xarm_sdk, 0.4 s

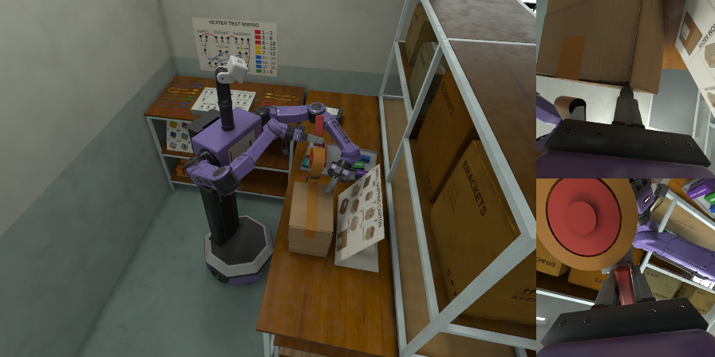R 478 122 417, 85 48 -22, -52 66 -55, 26. L 588 50 221, -4 -89 -46, 100 -5 1, 0. Base. Camera 927 -859 1276, -42 56 -72, 81 59 -1
right.set_servo_cartesian([478.5, 122.0, 416.7, -112.0, 53.7, -78.4])
right.set_gripper_position(238)
left.set_servo_cartesian([587.9, 50.2, 221.1, 178.2, 62.9, 85.5])
left.set_gripper_position(0)
base.move(0.0, 0.0, 0.0)

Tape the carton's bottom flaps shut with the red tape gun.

right.set_servo_cartesian([498.2, 50.1, 442.6, -121.6, 40.7, -69.2])
right.set_gripper_position(1)
left.set_servo_cartesian([588.0, 48.8, 210.0, 179.5, 61.4, 86.5])
